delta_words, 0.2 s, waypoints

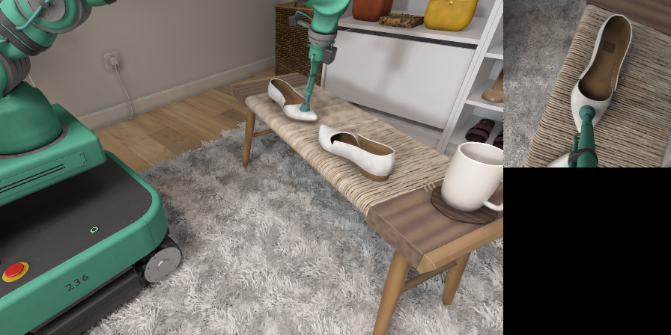R 152 376 825, -8 98 19, 59 -11 80, 0. Camera 805, -1 58 81, 100 2 0

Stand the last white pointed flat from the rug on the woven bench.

R down 6 near 1 tipaway 0
